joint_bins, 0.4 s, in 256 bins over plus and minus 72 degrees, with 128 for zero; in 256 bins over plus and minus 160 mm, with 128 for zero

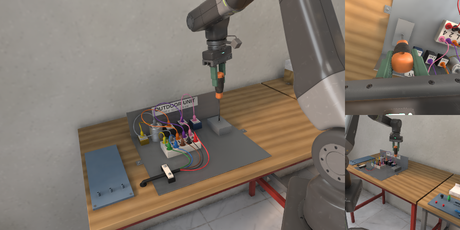R joints 37 39 72 -1 72 163, 450 -384 985, -4 2 -100, 35 94 0, 31. Torso joints 438. Base. Camera 168 496 1333, 43 -78 -46, -89 -44 -10

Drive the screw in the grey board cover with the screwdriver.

127 127 128 126 128 69 50 128 128 128 128
